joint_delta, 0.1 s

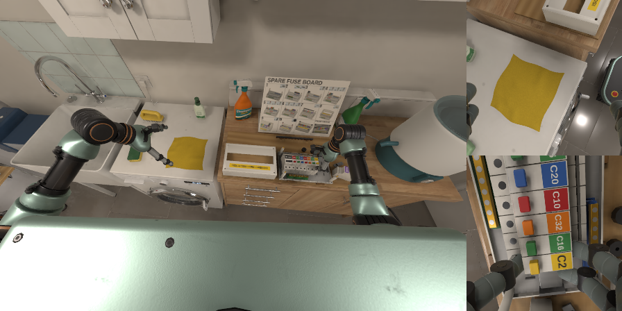R joints 10 27 91 28 -99 8, 469 -397 83, 2 0 -100, 99 -13 2, 34, tips 0 -25 145, 12 31 147, -12 20 145. L joints -3 51 131 62 -83 50, 439 269 256, 35 -32 -88, -92 -32 -25, 126, tips 0 75 145, 12 -74 147, -12 -74 147. Torso joints 925. Base. Camera 120 1 759, 49 1 -87, 3 -100 0

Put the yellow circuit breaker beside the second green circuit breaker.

R499503508502497502486t500507498i500491498m500502501 L496507502503507503500 B500500500
